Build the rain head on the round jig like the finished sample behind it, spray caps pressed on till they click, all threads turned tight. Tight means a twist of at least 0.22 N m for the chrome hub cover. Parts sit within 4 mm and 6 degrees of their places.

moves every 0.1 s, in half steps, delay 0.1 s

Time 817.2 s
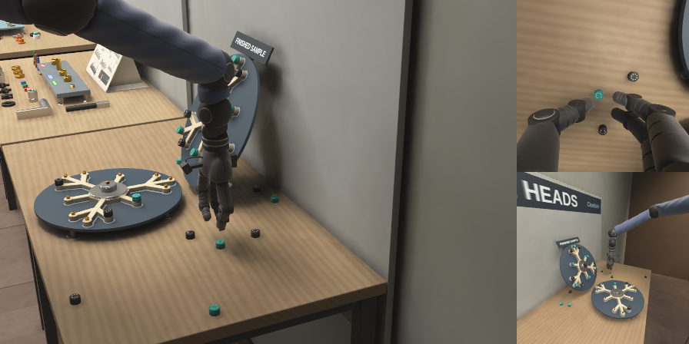C523 R477688627498600503457496590030t500473677i515526678m485525678e418545551

R502514498
R496504499
hold
hold
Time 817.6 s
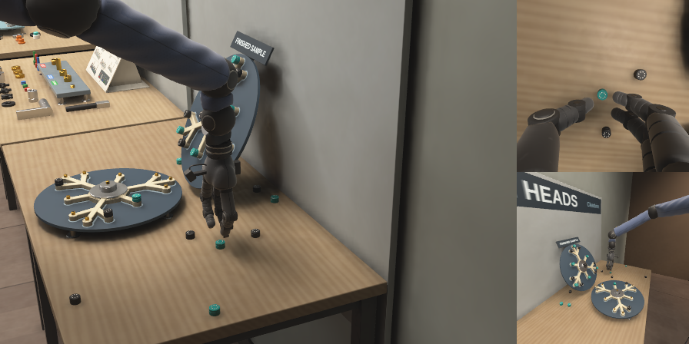C523 R477689626499600503457497590030t500473677i515526678m485525678e419546551

hold
R496514499
R494530497
R494538497500502498500
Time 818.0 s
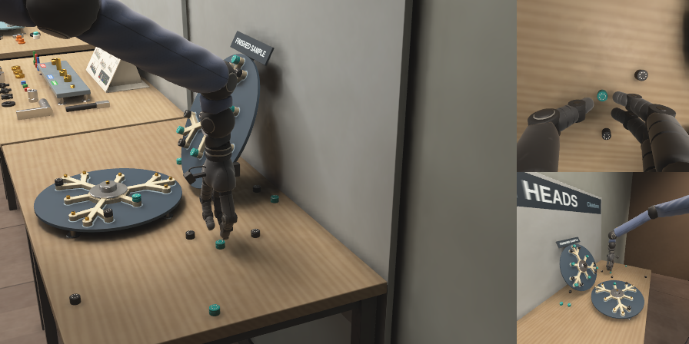C523 R477694626499600503458497590030t500473677i515526678m485525678e419547553

R496536499
R494532499
R496524499
R496512497
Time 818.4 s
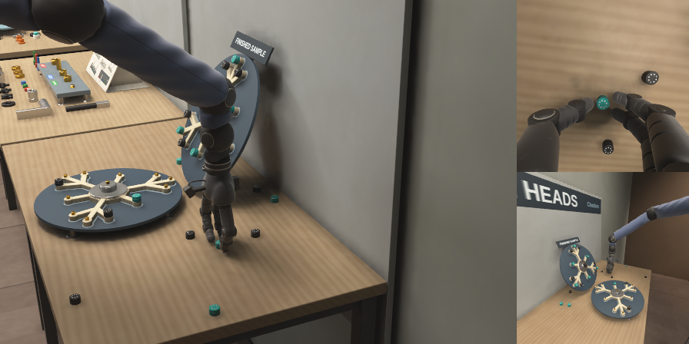C523 R477700626500600503458497591029t500474676i515526678m485525678e420549555

hold
hold
Rt500504501i500495500m500495500
hold
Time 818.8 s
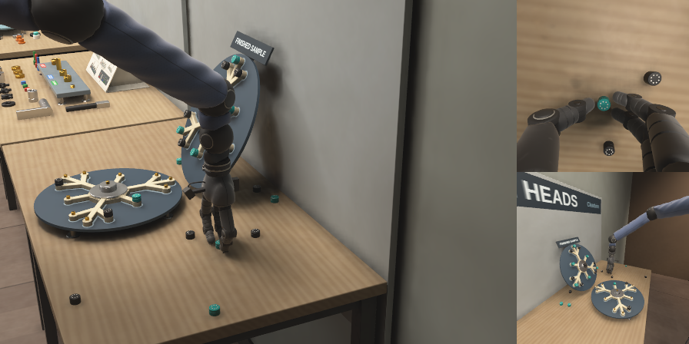C523 R477700626500600502458498591027t500475676i515525678m485525678e420549555

Ri500495500
Rt500505500i500495500m500495500
Rt500505500i500495500m500495500
Rt500505500i500495500m500495500
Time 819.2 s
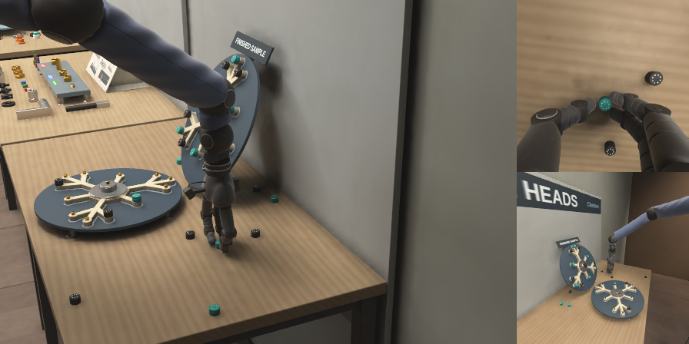C523 R477700625500600502458498591018t500477677i515518678m485518678e420549555

Rt500505500i500495500m500495500
Rt500506500i500495500m500495500
Ri500495500m500495500
Rt500502500i500499500m500499500
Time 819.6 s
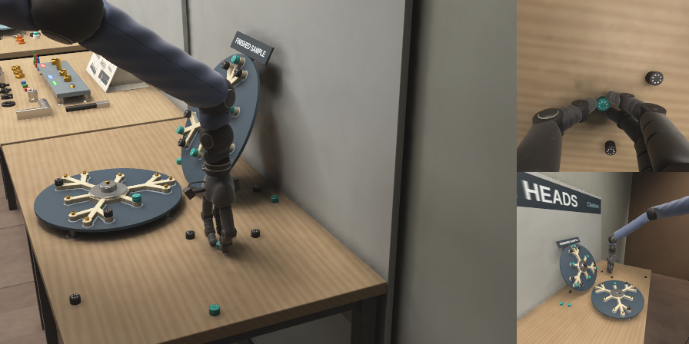C523 R477699625500600502458498591013t500478678i515514679m485514679e420549555

Rt500512495i500492496m500492496
Rt500523489i500484492m500484492
Rt500531484i500478489m500478489
Rt500529486m500479490
Ri500480491
